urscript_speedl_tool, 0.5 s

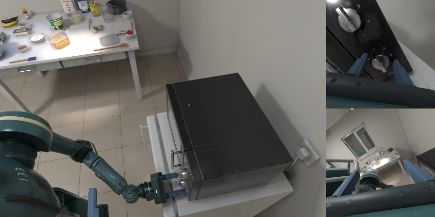R -168 281 64, -21 7 97, 94 29 18, 110. L 44 834 269, 98 0 20, 14 72 -68, 62. Camera 1780, -3 78 62, 100 4 0

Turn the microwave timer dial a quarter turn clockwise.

speedl(in_tool([0.000, 0.000, 0.000, 0.00, 0.00, 0.00]), a=5) # right
rq_move(0) # right
speedl(in_tool([0.000, 0.001, 0.000, -0.01, -0.01, 0.01]), a=5) # left
rq_move(255) # left
